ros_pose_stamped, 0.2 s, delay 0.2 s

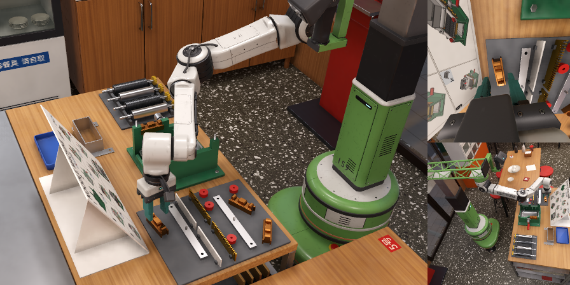R 917 210 893, 0 0 -100, -99 -17 0, 40. Base. Camera 1322 1177 1953, -40 -68 -61, -88 46 6
pose: {position: {x: 0.9166, y: 0.2105, z: 0.8925}, orientation: {x: -0.764, y: 0.645, z: 0.000, w: 0.001}}
gripper: {position: 0.0401}
base: {forward: 0.0000, left: 0.0000, turn_left: 0.000}

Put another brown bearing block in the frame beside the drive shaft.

pose: {position: {x: 0.9139, y: 0.2091, z: 0.8531}, orientation: {x: -0.760, y: 0.650, z: 0.000, w: 0.001}}
